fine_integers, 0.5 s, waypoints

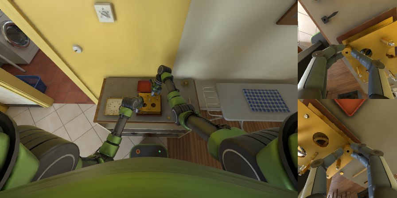R 572 -59 117, 0 0 -100, 72 -69 1, 15, tips 0 -17 144, 12 16 146, -12 14 146. L 437 76 116, 0 0 -100, 84 -55 0, 14, tips 0 17 144, 12 -14 146, -12 -15 146. Base. Head 0 63. Camera 97 1 953, 45 0 -89, 0 -100 0
57204,-5852,11681,28860,12277,26,1496,0,-1701,14442,1151,1562,14601,-1152,1448,14590,43741,7610,11650,-27612,-14957,9,1439,0,1719,14376,1152,-1392,14589,-1151,-1467,14561,0,0,0,8,10988

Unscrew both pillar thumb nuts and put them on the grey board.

57237,-5754,11779,31319,1395,-62,2233,0,-2066,14473,1152,1946,14628,-1152,1821,14617,43824,7545,11710,-27638,-14962,-22,22,0,-104,13578,1151,397,13797,-1151,229,13863,20,14,4,16,10986
